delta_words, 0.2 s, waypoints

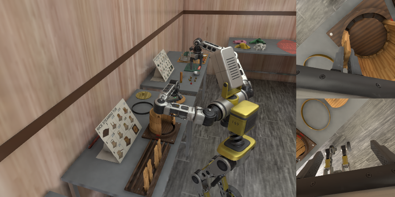R 381 715 1773, 0 100 0, 77 0 64, 110. L 157 929 1461, 0 100 0, -95 0 -32, 10. Base. Camera 1117, -2 50 87, 100 4 0

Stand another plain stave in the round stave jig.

R right 0 L left 3 down 4 close 10
